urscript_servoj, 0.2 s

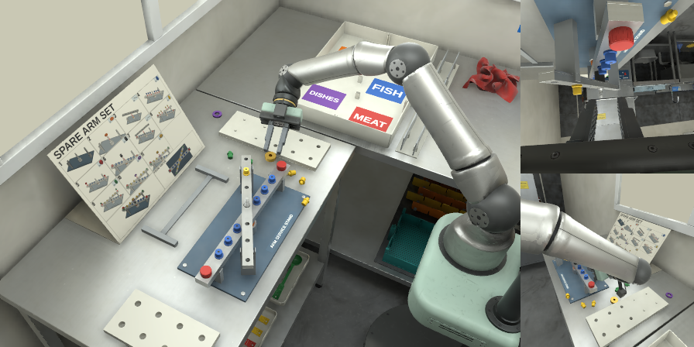R joints 27 52 17 75 43 91 51, 599 15 146, -20 88 -42, -98 -22 0, 25. Torso joints 484. Camera 168 891 1089, 32 -60 -73, -88 -48 0
servoj([0.4669, 0.8988, 0.2934, 1.3153, 0.7439, 1.5822, 0.8904])
rq_move(197)
set_torso([0.484])

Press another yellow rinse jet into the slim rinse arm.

servoj([0.5258, 0.8351, 0.2542, 1.4697, 0.7018, 1.5146, 0.7926])
